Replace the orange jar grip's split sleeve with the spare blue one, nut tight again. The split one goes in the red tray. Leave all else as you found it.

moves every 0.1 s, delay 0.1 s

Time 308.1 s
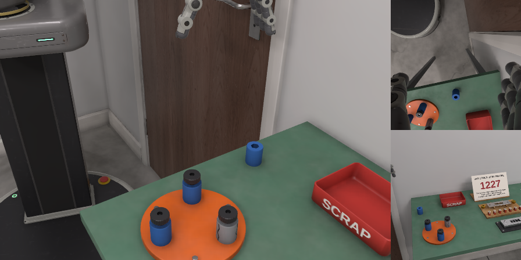C534 R515571455500600500596500528152t500408676i530590678m500590678r470590678e426459460

hold
B505500497
B516500491
B531500482
B544499474
R500500497 B552499470
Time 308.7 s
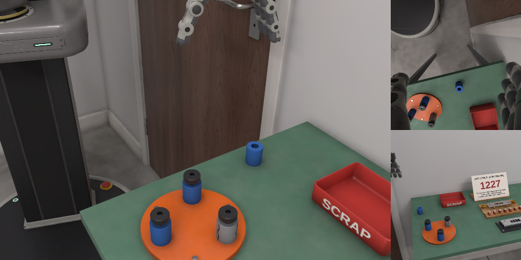C534 R516571441500600500597500524152t500408676i530590678m500590678r470590678e427459452

R499500498 B553499470
B550499471
B541499475
B529499483
R500499503 B514500493
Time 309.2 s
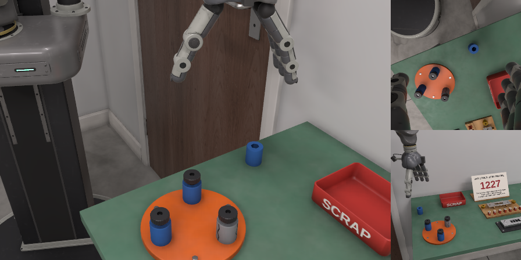C534 R515571401500600501599500514152t500408676i530590678m500590678r470590678e428459420

hold
hold
hold
hold
R499504493500518500500t500506500i500494500m500494500r500494500
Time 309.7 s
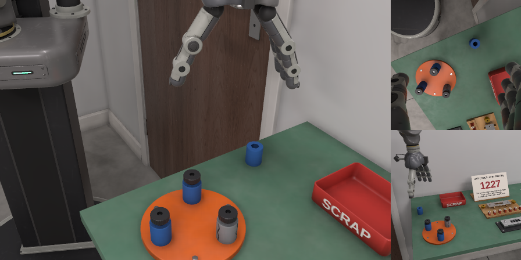C534 R515571399500600500599500513152t500408676i530590678m500590678r470590678e428459417

R499508486500537500500t500512500i500488500m500488500r500488500
R499510481500545500500t500511500i500489500m500489500r500489500
R499510480500547500500t500509499i500490499m500490499r500490499
R498511481500548499500t500507499i500489499m500489499r500489499
R498511481500549499500t500506500i500489500m500489500r500489500
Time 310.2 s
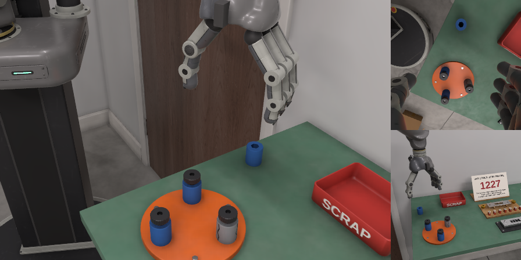C534 R515576390500600500582500442130t500421676i530574678m500574678r470574678e431460416

R498510480500549500500t500507500i500488500m500488500r500488500
R499510480500548500500t500507500i500488500m500488500r500488500
R499511480499548500500t500508499i500488500m500488500r500488500
R499511481499548500500t500509499i500488500m500488500r500488500
R498511481500548500500t500509499i500488500m500488500r500488500
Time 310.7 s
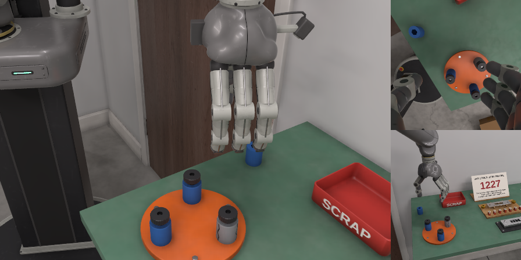C534 R514582379500600500500500400101t500432676i530556678m500556678r470556678e436463415

R498511480500549499500t500510500i500488500m500488500r500488500
R498510480499549499500t500511500i500488500m500488500r500488500
R498510481499548500500t500511500i500488500m500488500r500488500
R499511481500548500500t500511500i500495500m500495500r500495500
R499513481500548500500t500512500i500495500m500495500r500495500
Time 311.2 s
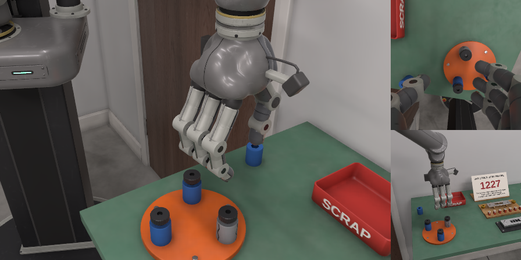C534 R513588368500600500418500442068t500446676i530538678m500538678r470538678e442467414

R499515484499548500500t500512500i500496500m500496500r500496500
R499517487499548500500t500512500
R499516492500543500500t500502500
R499515496500535500500t500511498i500493499m500493499r500493499
R500509498499520500500t500502500i500499500m500499500r500499500
